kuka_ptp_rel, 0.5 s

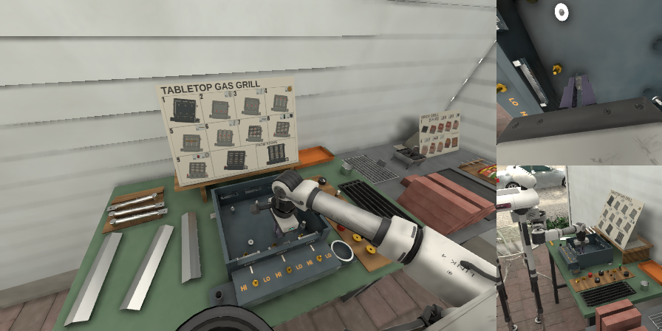R joints 106 99 -91 133 -85 84 -63, 512 -225 910, 0 -1 -100, 100 -1 0, 10. Torso joints 636. Base. Head -19 38. Camera 252 -28 1440, 75 -25 -62, -32 -95 0

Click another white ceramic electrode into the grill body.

PTP_REL {A1 -0.01, A2 -0.18, A3 -0.44, A4 -0.18, A5 -0.29, A6 -0.12, A7 -0.18}
GRIP(20.3)
